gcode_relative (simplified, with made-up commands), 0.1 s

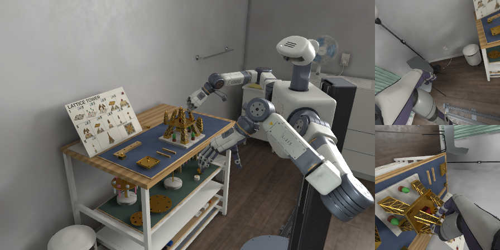R 486 -437 192, 52 -50 -70, 51 83 -22, 4, tips 16 33 124, 16 59 126, 7 45 62, -10 43 56, -22 42 51. L 405 363 299, 0 0 -100, -100 0 0, 96, tips 15 12 123, 21 -106 124, 4 -106 125, -13 -107 122, -28 -104 102. Base. Camera 530 1212 806, -2 -92 -40, -100 1 1

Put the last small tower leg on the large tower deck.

T1 G91 G1 X-0.1 Y-0.1 Z-3.2 A0.0 B0.0 C0.0 S0.0
